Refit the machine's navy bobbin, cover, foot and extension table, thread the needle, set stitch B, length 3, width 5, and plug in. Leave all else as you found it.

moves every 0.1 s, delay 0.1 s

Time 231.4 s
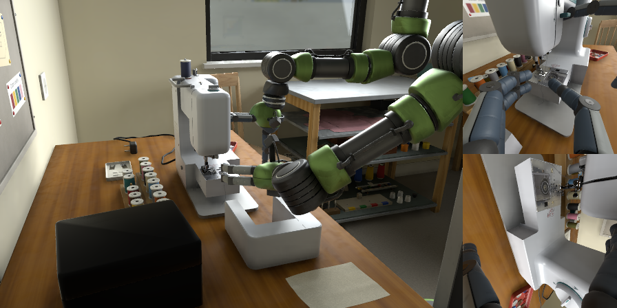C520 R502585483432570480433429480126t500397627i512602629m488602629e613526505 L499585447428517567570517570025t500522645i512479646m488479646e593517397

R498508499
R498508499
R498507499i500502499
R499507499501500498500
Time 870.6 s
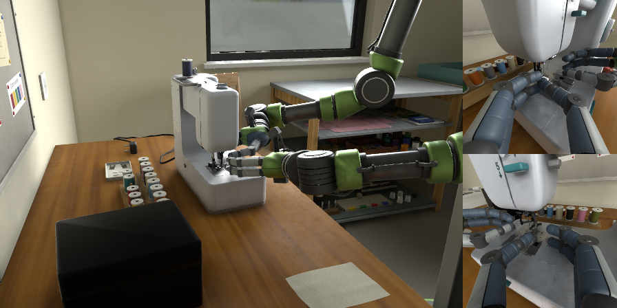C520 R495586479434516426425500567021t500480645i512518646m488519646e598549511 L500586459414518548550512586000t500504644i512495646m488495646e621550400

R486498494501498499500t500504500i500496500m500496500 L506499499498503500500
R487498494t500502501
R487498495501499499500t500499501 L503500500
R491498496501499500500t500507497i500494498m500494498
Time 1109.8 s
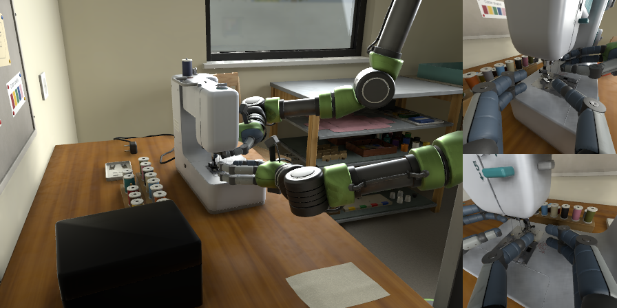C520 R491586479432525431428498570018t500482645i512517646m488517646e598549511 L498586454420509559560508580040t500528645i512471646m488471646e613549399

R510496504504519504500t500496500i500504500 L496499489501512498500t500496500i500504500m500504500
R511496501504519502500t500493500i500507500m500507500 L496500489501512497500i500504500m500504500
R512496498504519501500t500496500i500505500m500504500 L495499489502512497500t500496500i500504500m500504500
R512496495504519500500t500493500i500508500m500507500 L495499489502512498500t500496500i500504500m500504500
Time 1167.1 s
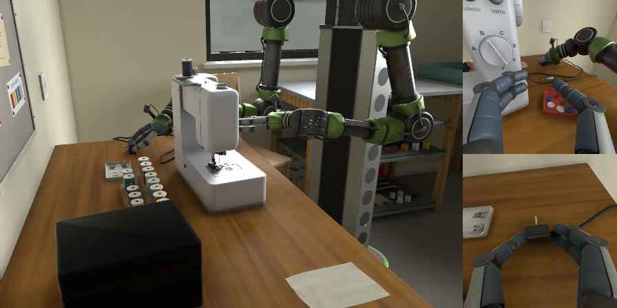C520 R417606556423559477471500596041t500470646i512528647m488528647e535591614 L505582538401509511512509599039t500529645i512472646m488472646e641583538

Rt500511496i500492497m500493497
Rt500525489i500484493m500483493
Rt500536482i500476489m500475489
Rt500528487i500479492m500478492
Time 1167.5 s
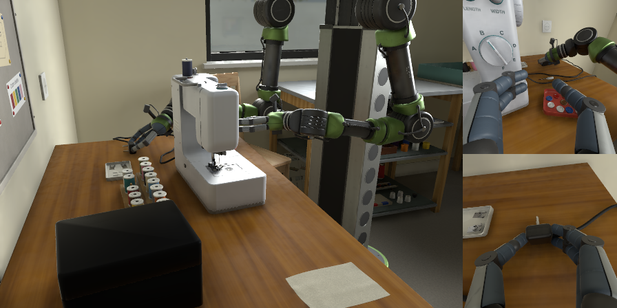C520 R417606556423559477471500596034t500474644i512525646m488525646e535591614 L505582538401509511512509599039t500529645i512472646m488472646e641583538

Rt500521492i500482494m500481494
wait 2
R501489501
R500477501
R497465502497500500500
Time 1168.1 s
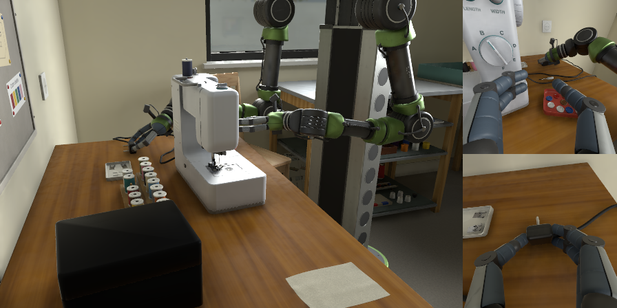C520 R417606556423559477471500596034t500475644i512525646m488526646e535591614 L505582538401509511512509599039t500529645i512472646m488472646e641583538

R491459504493499498500
R478457509483499495500t500524491i500479493m500478493
R464457514473499491500t500528489i500477492m500476491
R449457520462500488500t500531486i500474490m500473489
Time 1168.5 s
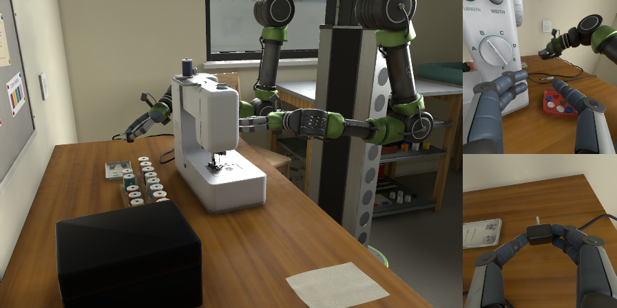C520 R415595557424559472471507595034t500475644i512525646m488526646e530591613 L505582538401509511512509599039t500529645i512472646m488472646e641583538

R439456524454500486500
R433455526450500485500
R431454528448500484500
R431454528447500484500
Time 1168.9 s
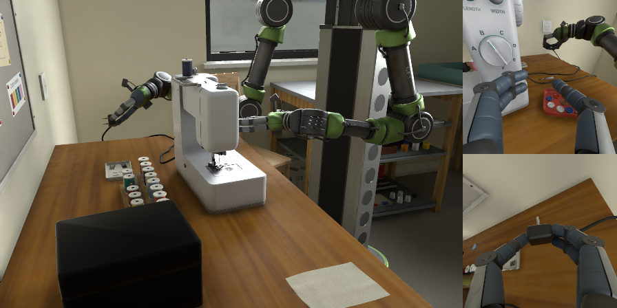C520 R398582562432551448475551582033t500475644i512525646m488526646e513588613 L505582538401509511512509599039t500529645i512472646m488472646e641583538

R431454528447501484500
R433456527448501484500
R436459525451501485500
R447466521459501487500
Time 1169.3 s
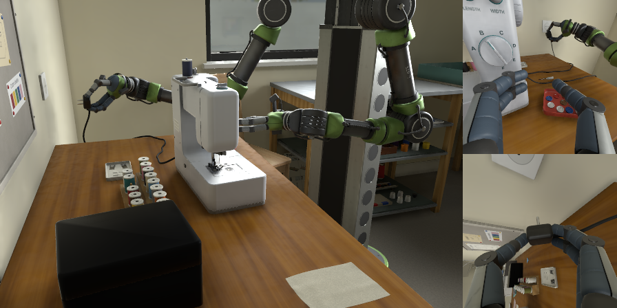C520 R376568570439526425487590541033t500475644i512525646m488526646e494580617 L505582538401509511512509599039t500529645i512472646m488472646e641583538

R459473516468501490500
R475482510480501494500
R488489505489501497500
Rt500525490i500478492m500477491
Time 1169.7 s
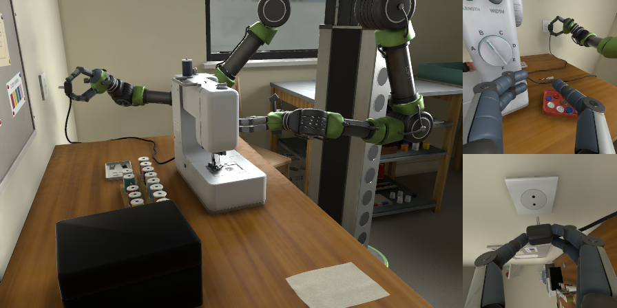C520 R362559576441504420498600506033t500475644i512525646m488526646e481571618 L505582538401509511512509599039t500529645i512472646m488472646e641583538

R500497500t500524491i500479492m500478492
Rt500527489i500477491m500475491
Rt500530487i500474490m500473489
hold
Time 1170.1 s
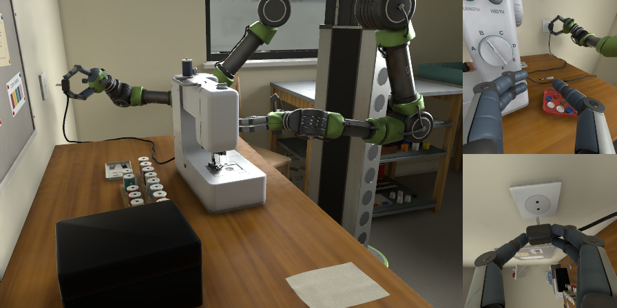C520 R360558577440500420500600500033t500475644i512525646m488525646e480570618 L505582538401509511512509599039t500529645i512472646m488472646e641583538

hold
hold
hold
R502498499
hold
hold
R502498499
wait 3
R497498499502500499500
R492497498503499498500
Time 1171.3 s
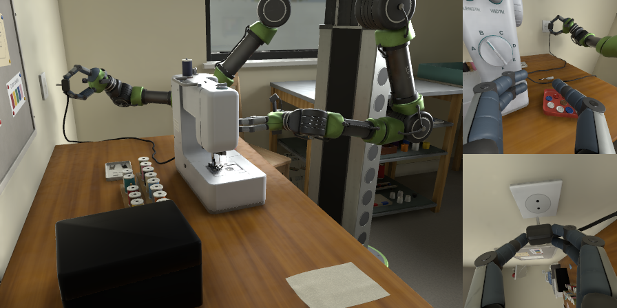C520 R360557576440500420500600500033t500475644i512525646m488525646e480570618 L505582538401509511512509599039t500529645i512472646m488472646e641583538

R487496497505499496500
R484496496505499496500
R485497496
R487497496502500498500
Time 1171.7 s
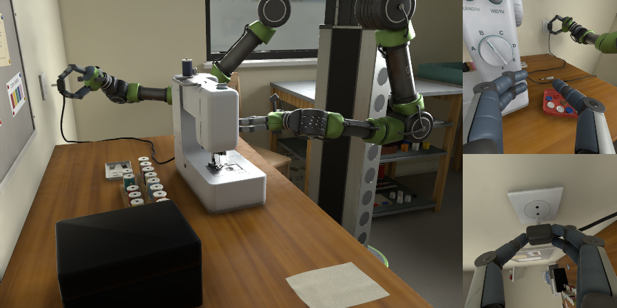C520 R356557575441506419504600505033t500475644i512525646m488525646e477568618 L505582538401509511512509599039t500529645i512472646m488472646e641583538

R492498497
R496498499501500499500
hold
R501497500
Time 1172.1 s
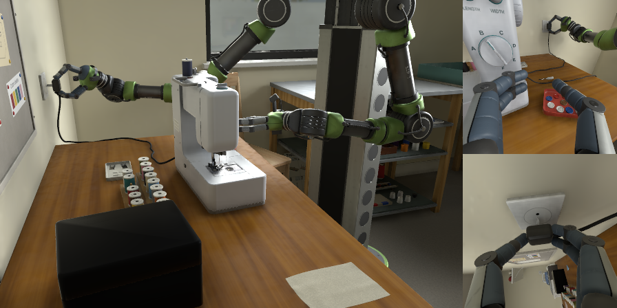C520 R353557575441508419505600506033t500475644i512525646m488525646e473564618 L505582538401509511512509599039t500529645i512472646m488472646e641583538

hold
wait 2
R500499499
R499499499
R497498498
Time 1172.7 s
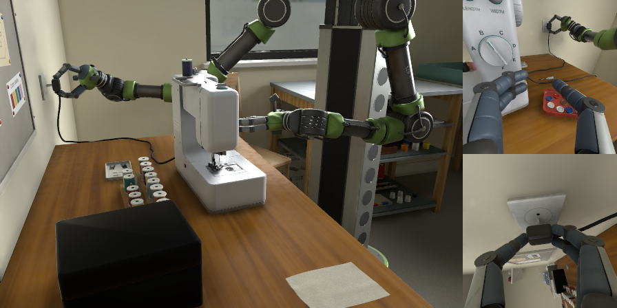C520 R353557575441509419506600506033t500475644i512525646m488525646e473564618 L505582538401509511512509599039t500529645i512472646m488472646e641583538

R497498498
R497498498
R497499499
hold
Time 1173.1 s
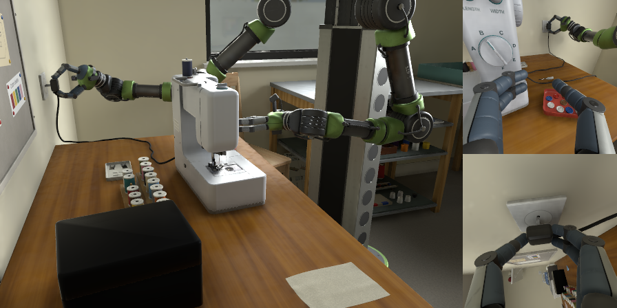C520 R352557574441508419506600506033t500475644i512525646m488525646e472563618 L505582538401509511512509599039t500529645i512472646m488472646e641583538

hold
hold
R501497499500500501500
hold
hold
